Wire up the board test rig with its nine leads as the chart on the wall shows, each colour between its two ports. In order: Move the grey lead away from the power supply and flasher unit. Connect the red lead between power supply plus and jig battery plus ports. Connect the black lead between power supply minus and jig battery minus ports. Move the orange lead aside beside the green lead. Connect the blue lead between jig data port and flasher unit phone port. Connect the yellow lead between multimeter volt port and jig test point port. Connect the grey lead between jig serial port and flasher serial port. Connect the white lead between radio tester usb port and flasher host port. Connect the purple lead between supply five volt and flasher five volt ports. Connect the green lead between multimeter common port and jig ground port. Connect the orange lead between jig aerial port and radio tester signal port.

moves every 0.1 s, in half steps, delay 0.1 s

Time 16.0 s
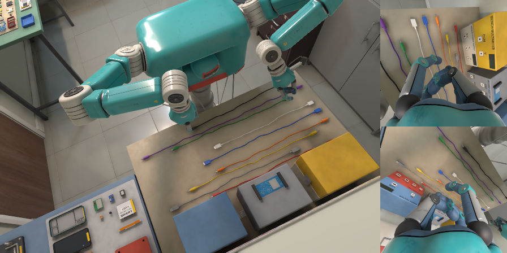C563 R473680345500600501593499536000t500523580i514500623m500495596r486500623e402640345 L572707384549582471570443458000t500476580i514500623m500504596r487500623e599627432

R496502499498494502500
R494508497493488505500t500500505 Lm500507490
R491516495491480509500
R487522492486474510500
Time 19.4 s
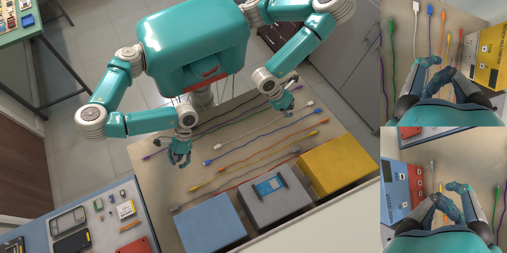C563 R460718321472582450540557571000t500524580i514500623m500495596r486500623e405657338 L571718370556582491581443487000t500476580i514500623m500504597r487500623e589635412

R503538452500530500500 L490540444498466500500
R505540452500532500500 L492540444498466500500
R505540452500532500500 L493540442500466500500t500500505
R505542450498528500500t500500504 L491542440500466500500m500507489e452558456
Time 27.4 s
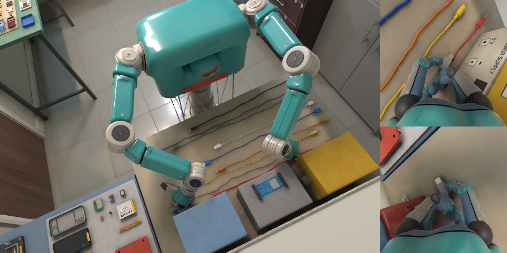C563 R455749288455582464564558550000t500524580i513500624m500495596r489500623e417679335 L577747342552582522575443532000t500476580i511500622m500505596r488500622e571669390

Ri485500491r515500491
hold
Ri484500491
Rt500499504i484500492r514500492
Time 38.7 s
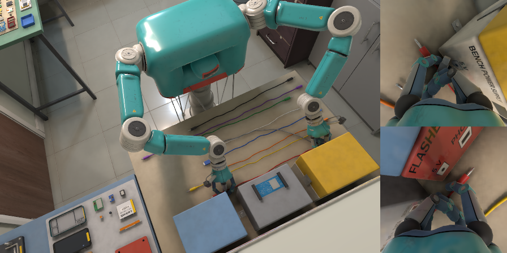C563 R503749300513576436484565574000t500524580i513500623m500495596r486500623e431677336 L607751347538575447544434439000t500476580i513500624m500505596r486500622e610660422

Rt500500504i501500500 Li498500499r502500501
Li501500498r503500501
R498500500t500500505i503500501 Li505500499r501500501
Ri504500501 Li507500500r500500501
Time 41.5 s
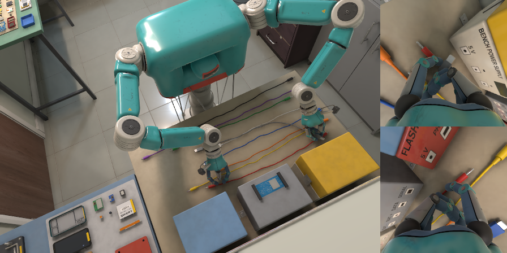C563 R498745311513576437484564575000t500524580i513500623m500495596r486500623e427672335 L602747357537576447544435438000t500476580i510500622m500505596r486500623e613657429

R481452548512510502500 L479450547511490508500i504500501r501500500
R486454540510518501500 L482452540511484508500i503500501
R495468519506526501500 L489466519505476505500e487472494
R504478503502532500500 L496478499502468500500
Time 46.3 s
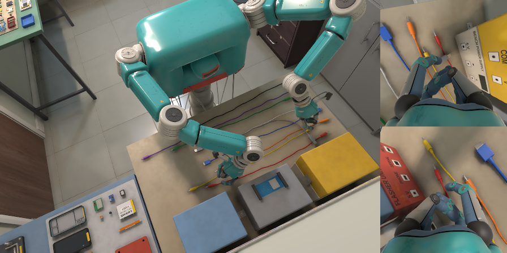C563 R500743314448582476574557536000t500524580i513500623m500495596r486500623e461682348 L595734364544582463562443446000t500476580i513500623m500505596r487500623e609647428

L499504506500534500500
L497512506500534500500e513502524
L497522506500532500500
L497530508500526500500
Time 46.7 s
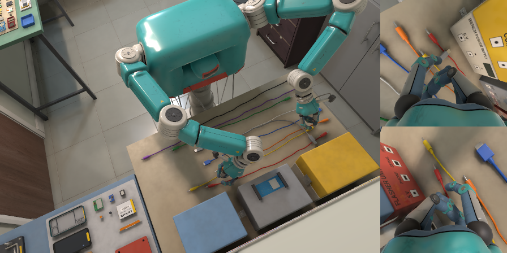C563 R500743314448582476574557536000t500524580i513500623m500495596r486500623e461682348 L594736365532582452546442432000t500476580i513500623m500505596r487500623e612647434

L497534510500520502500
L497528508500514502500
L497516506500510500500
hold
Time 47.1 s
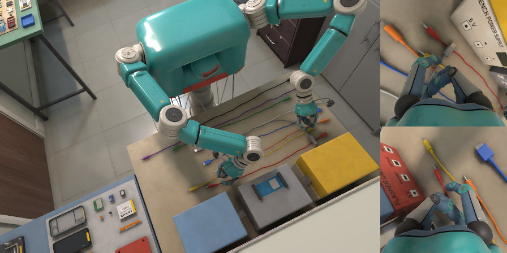C563 R500743314448582476574557536000t500524580i513500623m500495596r486500623e461682348 L593743366524582448535443426000t500476580i513500623m500505596r487500623e615651436

L500500502
hold
hold
L501498490
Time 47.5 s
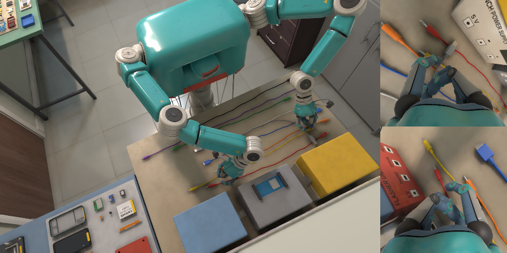C563 R500743314448582476574557536000t500524580i513500623m500495596r486500623e461682348 L593744366523582448533443425000t500476580i513500623m500505596r487500623e615652436

L505500479500498500500
L509502469
L511506465500496500500
L510510475
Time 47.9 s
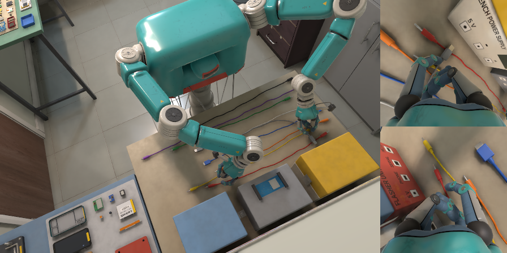C563 R500743314448582476574557536000t500524580i513500623m500495596r486500623e461682348 L595745362523582448534443425000t500476580i513500623m500505596r487500623e614652433

L506514487
L503514496
L500514500
L500512502
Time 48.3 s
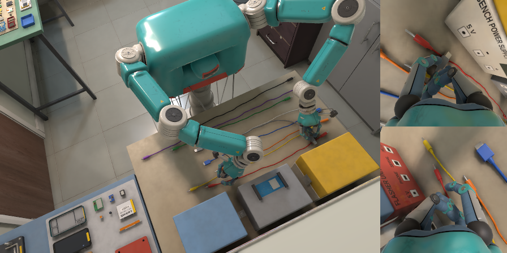C563 R500743314448582476574557536000t500524580i513500623m500495596r486500623e461682348 L596749358524582448535443426000t500476580i513500623m500505596r487500623e613655429

L500510502r500500501
L498508502i499500501
L498506502i498500501
Lr499500500
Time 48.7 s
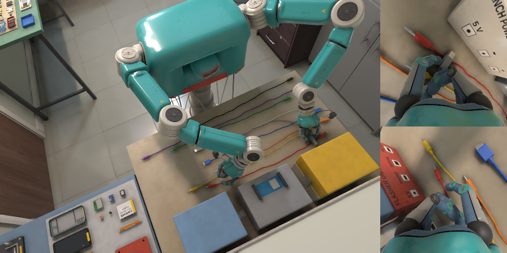C563 R500743314448582476574557536000t500524580i513500623m500495596r486500623e461682348 L596751358524582448535443426000t500476580i514500623m500505596r487500623e613657428

Li497500500
Li497500499
hold
Li498500498r500500499
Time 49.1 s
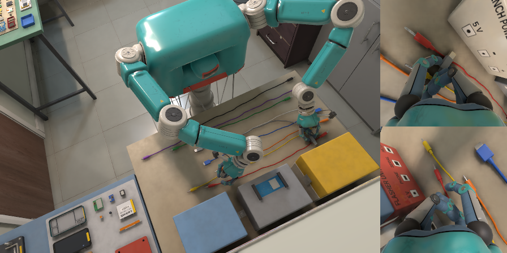C563 R500743314448582476574557535000t500524580i513500623m500495596r486500623e461682348 L596751358525582448535442426000t500476580i513500624m500505596r486500623e613657428

Li495500498r504500499
Li485500491r515500492
Li485500492
Lr513500493
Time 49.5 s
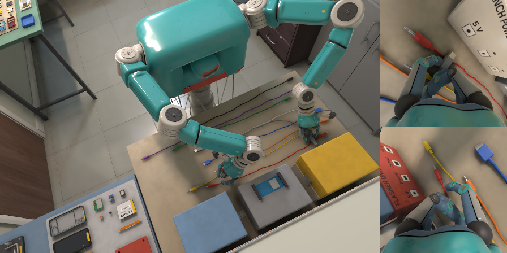C563 R500743314448582476574557536000t500524580i513500623m500495596r486500623e461682348 L596751358524582448535443426000t500476580i512500623m500505596r487500623e613657428

Li487500493
hold
hold
hold
hold
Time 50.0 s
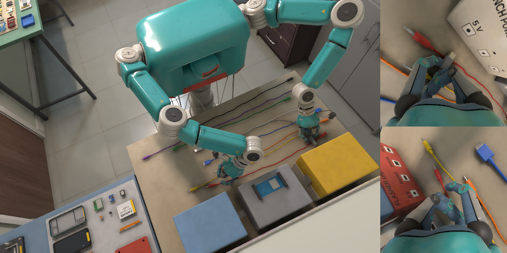C563 R500743314448582476574557536000t500524580i513500623m500495596r486500623e461682348 L596751357524582448535443426000t500476580i511500622m500505596r488500622e613657428

hold
Li494500500r507500500
Li485500491r515500491
hold
hold
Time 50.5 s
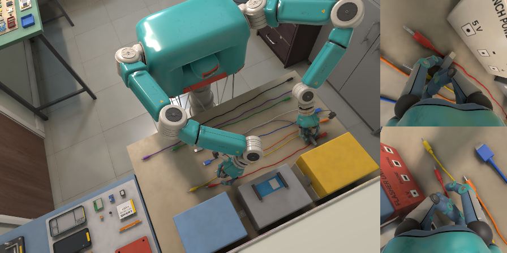C563 R500743314448582476574557535000t500524580i513500623m500495596r486500623e461682348 L596751358524582448535442426000t500476580i511500623m500505596r488500623e613657428

hold
hold
hold
hold
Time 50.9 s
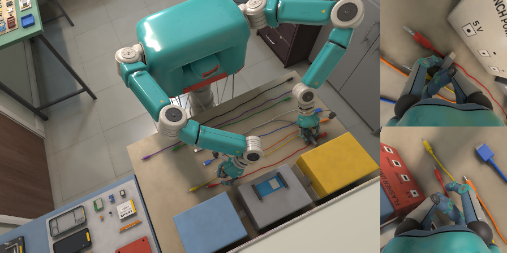C563 R500743314448582476574557536000t500524580i513500623m500495596r486500623e461682348 L596751358524582448535443426000t500476580i511500622m500505596r488500622e613657428

hold
L499494504
L499486504
L499476504
L497474506
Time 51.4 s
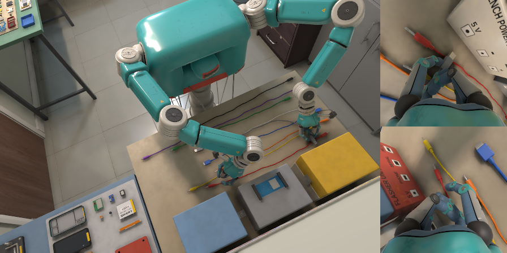C563 R500743314448582476574557536000t500524580i513500623m500495596r486500623e461682348 L596750358524582448535443426000t500476580i511500622m500505596r488500622e613656429

L497482504
L500492502
hold
hold
L497474510
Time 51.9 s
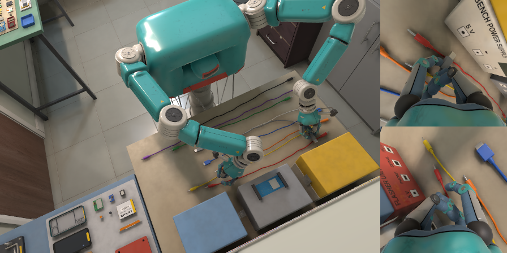C563 R500743314448582476574557536000t500524580i513500623m500495596r486500623e461682348 L596747358524582448535443426000t500476580i511500622m500505596r488500622e613654430

L493450519
L489430531498496500500
L488424539500490500500
L494448538500480500500e503482531
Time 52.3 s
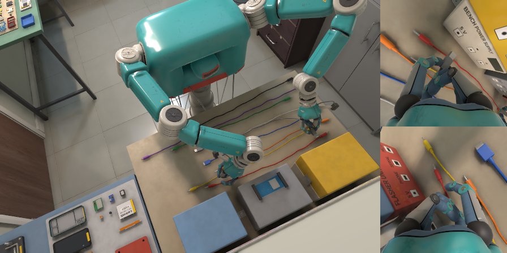C563 R500743314448582476574557536000t500524580i513500623m500495596r486500623e461682348 L595738362525582448536442426000t500476580i511500622m500505596r488500622e613648436

L501480533500470500500e505504509
L506498529500466500500
L504498529500466500500
L503498531500466500500
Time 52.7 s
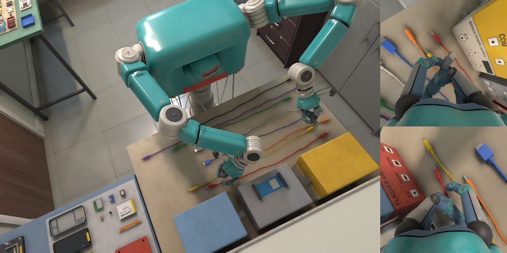C563 R500743314448582476574557536000t500524580i513500623m500495596r486500623e461681348 L595732369534582454550443435000t500476580i511500622m500505596r488500622e614646439

L506498529500466500500
L506498529500464500500
L506498529500464500500
L506496529500466498500
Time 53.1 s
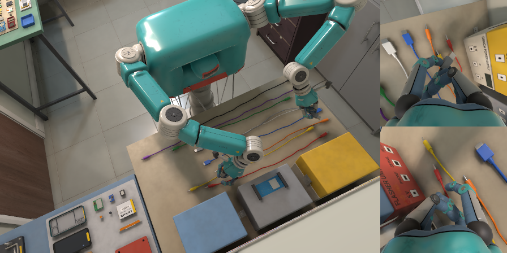C563 R500743314448582476574557536000t500524580i513500623m500495596r486500623e461682348 L596732376545582465565443451000t500476580i511500622m500505596r488500622e613647437

L506496529500466500500
L504498529500464500500
L506498529500464500500
L506498529500466500500e493496491
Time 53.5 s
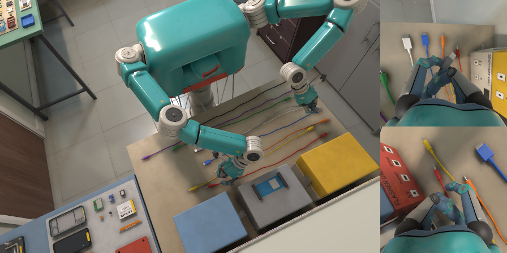C563 R500743314448582476574557536000t500524579i513500623m500495596r486500623e461682348 L598732383553582478576442470000t500476580i511500622m500505596r488500622e613647435

L506498529500466500500
L506496529500464500500
L508496529500464500500
L508498529500466500500
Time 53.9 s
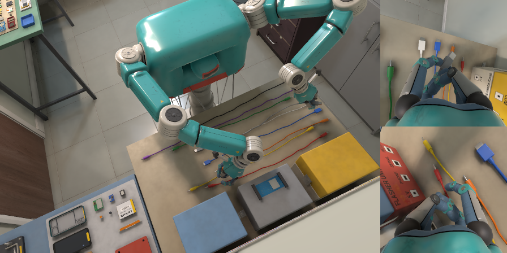C563 R500743314448582476574557536000t500524580i513500623m500495596r486500623e461682348 L599732388557582491581442489000t500476580i511500622m500505596r488500622e612647434

L508498529502466500500
L508498529502464500500
L508498529500464500500
L508498529500466500500
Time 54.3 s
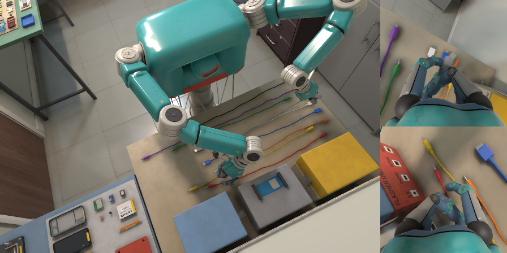C563 R500743314448582476574557536000t500524580i513500623m500495596r486500623e461682348 L601732396557582509581443513000t500476580i511500622m500505596r488500622e612648434

L506504529500468500500
L499532532500474500500
L495562534500484500500e505532483
L492566527e500532476
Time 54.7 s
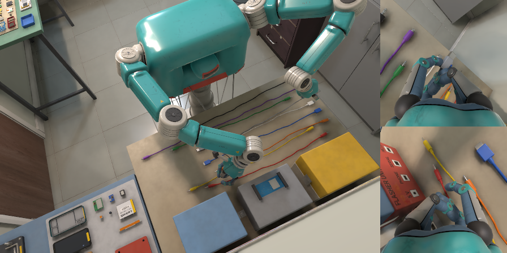C563 R500743314448582476574557536000t500524580i513500623m500495596r486500623e461682348 L602735403553582523575443532000t500476580i511500622m500505596r488500622e614650434

L491552519
L494536511
L499524506
L499518504
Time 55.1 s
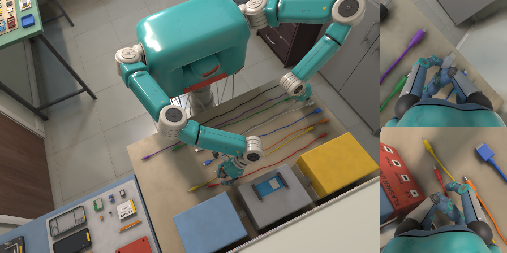C563 R500743314448582476574557536000t500524580i513500623m500495596r486500623e461682348 L601748407552582524574442534000t500476580i511500622m500505596r488500622e614657430

L498512502
hold
hold
hold
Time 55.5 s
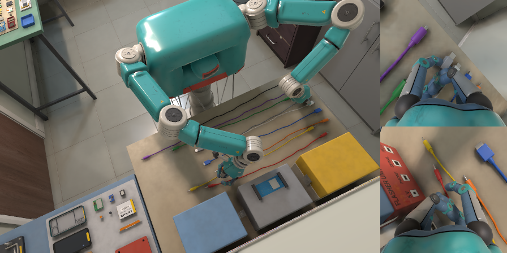C563 R500743314448582476574557536000t500524579i513500623m500495596r486500623e461682348 L600751407552582524574442534000t500476580i511500622m500505596r488500622e614659429

Li501500498r499500498
Li507500499r493500499
Li507500499r493500499
Li507500499r493500499
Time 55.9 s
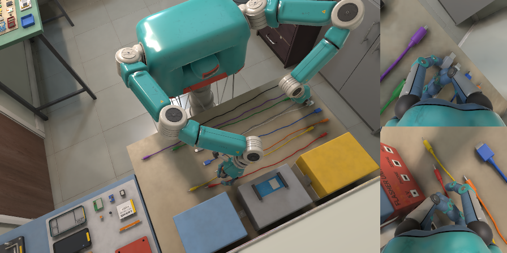C563 R500743314448582476574557536000t500524580i513500623m500495596r486500623e461682348 L600751407552582524575442534000t500476580i512500621m500505596r487500621e614659429

Li508500500r493500500
L500498502i505500501r497500501
Li502500501
Li500500501r501500502
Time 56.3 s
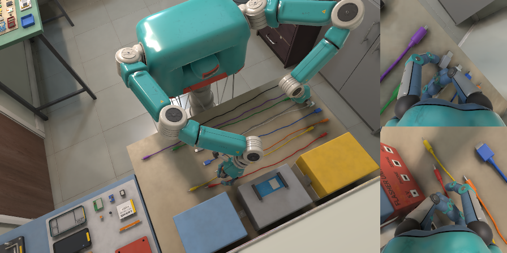C563 R500743314448582476574557536000t500524580i513500623m500495596r486500623e461682348 L600751407552582524575442534000t500476580i521500621m500505596r479500620e614659429

Lr501500503
Lr502500502
Lr501500502
Lr499500500
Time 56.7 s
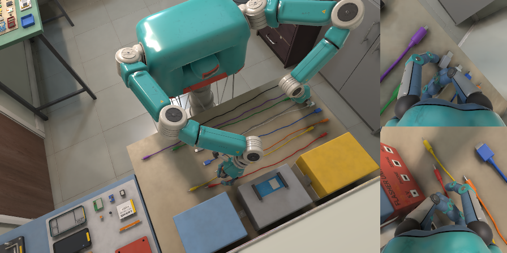C563 R500743314448582476574557536000t500524580i513500623m500495596r486500623e461682348 L600751407552582524575442534000t500476580i521500622m500505596r481500623e614659429

L500494500r498500499
R500498500498502500500 L500476498r495500498
R500498500498506500500 L499456494r498500498
R500496500500508500500 L498440475i499500501r500500501
R500496500500508500500 L499432453500502500500
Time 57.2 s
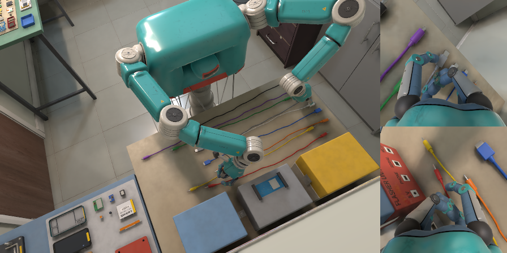C563 R500743314448582476575558534000t500524580i513500623m500495596r486500623e461682349 L601746406552582524575443534000t500476579i521500622m500505596r478500622e614656431

R500498498500508500500 L499438439i499500501
R500498498500508500500 L497452429500502500500
R500498498500508500500 L496474420r501500500e472492455
R500498500500508500500 L497494415500502500500e468506445
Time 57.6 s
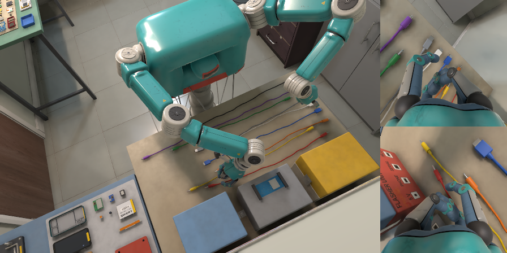C563 R501743313446582480577557529000t500524579i513500623m500495596r486500623e464683350 L600734393552582523575443533000t500476580i520500623m500505596r479500623e610650428

R500496500500508500500 L497504413498504500500e466516442
R500496498500508500500 L499510413e464520444
R500496498500508500500 L499518415500502500500
R500498500500508500500 L498526421500502500500
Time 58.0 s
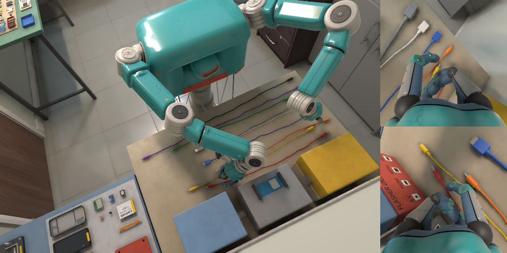C563 R501743313445582483578557524000t500524580i513500623m500495596r486500623e466684352 L600734373553582522576443532000t500476580i520500623m500505596r480500623e603653415

R500498500498508500500 L497532437
R500498500498506500500 L499534453498502500500
R500496500500504500500 L499526469
L499518480
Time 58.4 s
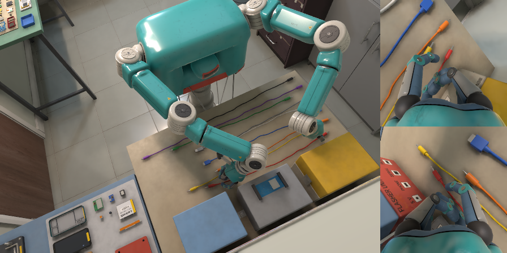C563 R501743312445582486580557519000t500524580i513500623m500495596r486500623e468685354 L600742359553582522576443531000t500476580i520500623m500505596r480500623e596661405

L500508490
hold
hold
hold
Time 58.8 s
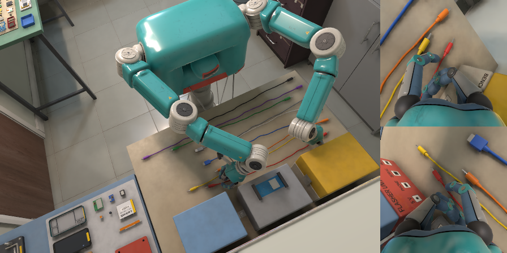C563 R501743312445582487580557519000t500524580i513500623m500495596r486500623e469686355 L600745355553582521576443531000t500476580i520500623m500505596r480500623e594664403

Li493500500r507500500
hold
hold
Li497500500
hold
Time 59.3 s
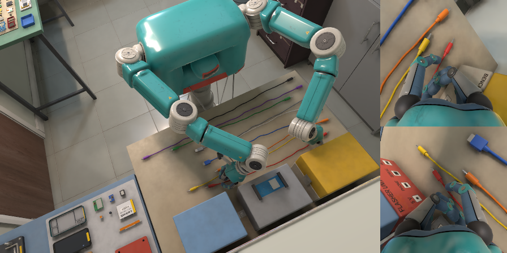C563 R501743312445582487580557519000t500524580i513500623m500495596r486500623e469686355 L600744356553582521576443531000t500476580i514500623m500505596r485500623e594664403

hold
hold
hold
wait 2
R490498499500496500500 L509498505500496500500
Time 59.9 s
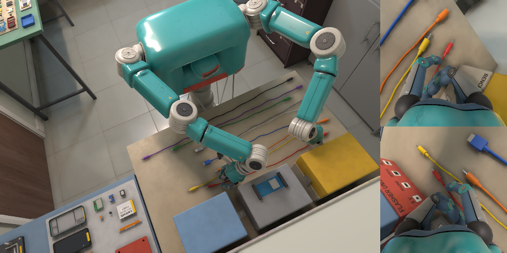C563 R501743312445582487580557519000t500524580i513500623m500495596r486500623e469686355 L600744356553582521576443531000t500476580i513500623m500505596r487500623e594664403

R477500494500492500500 L523500511500490500500
R465504493500486500500 L534504515500484500500
R458506494500484500500 L538506516500482500500
R468510495500490500500 L528510514500488500500
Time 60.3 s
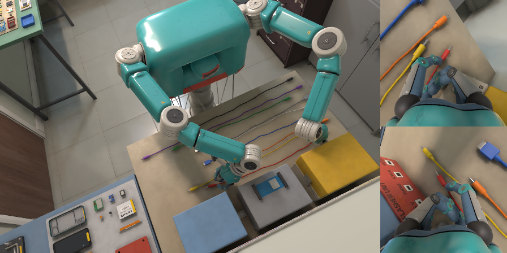C563 R495744310445582482578557525000t500524580i513500623m500495596r486500623e462684349 L606746358551582526573443537000t500476580i513500623m500505596r487500623e596665404

R482514497500496500500 L515514508
R494516501 L507516505
R498514502 L502516502
R498512502 L498512500
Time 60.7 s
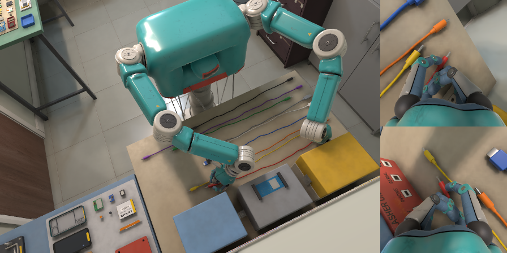C563 R492748310446582480577557528000t500524580i513500623m500495596r486500623e456685345 L609749360550582528572443540000t500476580i513500623m500505596r487500623e597668405

R498510502 L498508502
R500508502 L500506502
R502506502 L500506502
hold
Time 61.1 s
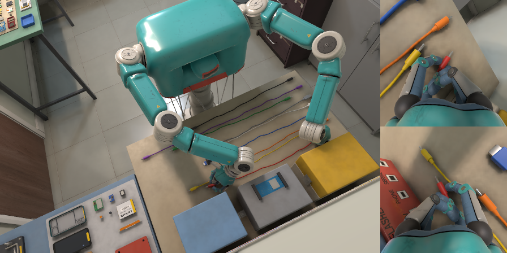C563 R492749310446582480577558527000t500524580i513500623m500495596r487500623e456686346 L609751359550582528572443540000t500476579i513500623m500505596r487500623e597670405

Rr500500501 Li500500501
hold
Ri500500501 Lr499500501
hold
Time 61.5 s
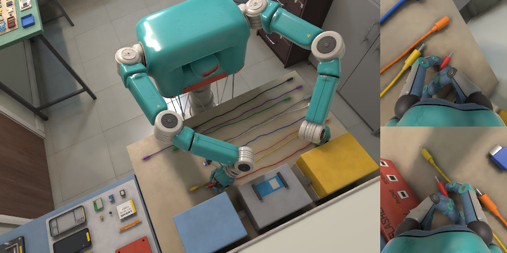C563 R492749309446582480577558527000t500524579i514500623m500495596r487500623e456686346 L609751359550582528571442540000t500476580i513500623m500505596r487500623e597670405

Ri499500501r499500501 Li492500500r507500500
Li485500491r515500491
Li485500491r515500491
Li489500492r511500492
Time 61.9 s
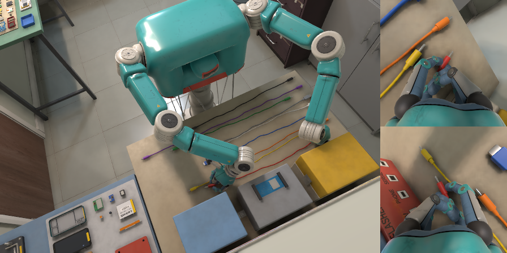C563 R492749310446582480577558527000t500524580i513500624m500495596r487500624e456686346 L609751360550582528571442540000t500476580i510500623m500505596r490500623e597670405

Li491499494
L500504500i491499495r510500494
Li491499496r510500495
Li492499496r509500495
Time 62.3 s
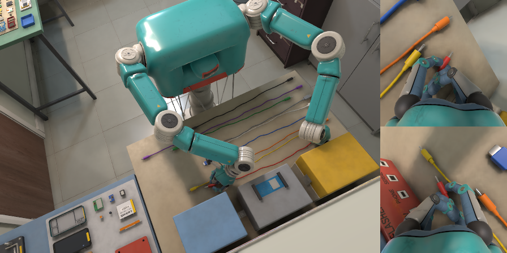C563 R492749310446582480577558527000t500524580i513500624m500495596r487500624e456686346 L609751360550582528571442540000t500476580i510500621m500505596r490500621e597670405

Li492499497
Li493498497
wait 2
Li492500498r509500497
Li485500491r515500491
hold
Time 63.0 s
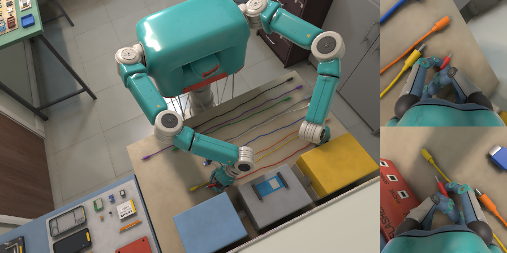C563 R492749310446582480577558527000t500524580i513500624m500495596r487500624e456686346 L609751359550582528571442540000t500476580i510500622m500505596r490500622e597670405

Lr515500490
hold
hold
Lr514500491
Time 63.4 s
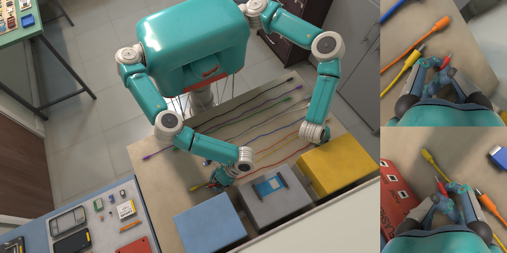C563 R492749310446582480577558527000t500524579i513500624m500495596r487500624e456686346 L609751359550582528571442540000t500476580i510500621m500505596r491500621e597670405

hold
hold
Ri491500497r508500498
Ri485500492r515500492
hold
